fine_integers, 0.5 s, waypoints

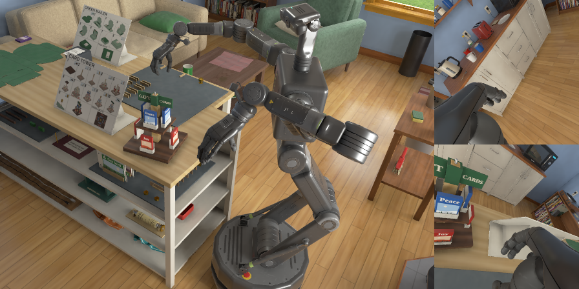R 591 -363 267, -1 1 -100, 81 58 0, 43, tips 15 18 125, 24 76 126, 6 76 125, -10 40 66, -22 39 60. L 277 428 415, 0 0 -100, -86 -51 0, 96, tips 15 12 123, 21 -106 124, 4 -106 125, -13 -107 122, -28 -104 102. Base. Camera 266 1403 1183, 1 -80 -60, -100 -7 7
59086,-36302,26722,-14290,-27838,-102,4338,1518,1761,12464,2385,7560,12559,643,7637,12544,-998,4049,6581,-2150,3885,5982,27663,42848,41542,27255,-15625,42,9600,1503,1200,12308,2110,-10566,12424,402,-10620,12530,-1255,-10690,12154,-2815,-10436,10222,0,0,0

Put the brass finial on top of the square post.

54582,-54408,18592,-21049,-23278,-77,4320,1512,1786,12462,2387,7546,12559,640,7641,12540,-1001,4058,6539,-2144,3883,5970,27660,42836,41554,27255,-15621,36,9600,1502,1199,12308,2111,-10566,12424,402,-10619,12530,-1256,-10691,12154,-2815,-10436,10223,-13,-14,0
